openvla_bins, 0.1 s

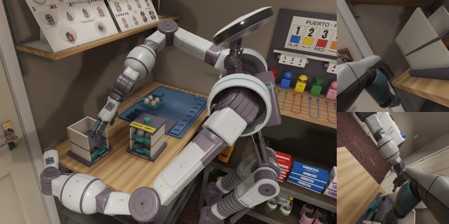R -324 89 1252, -37 71 60, -39 47 -79, 118, tips 21 -11 153, 30 126 154, 6 128 155. L -579 258 1273, -31 34 89, 36 91 -23, 60, tips 21 -18 153, 30 -98 155, 6 -98 155. Base. Camera 931, 5 -86 -51

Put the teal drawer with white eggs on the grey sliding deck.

133 117 140 130 121 121 255 128 125 126 128 131 127 128 131 127 128 128 128 128 128 128 129 128 128 128 128 128 128 128 128 128 128 128 128
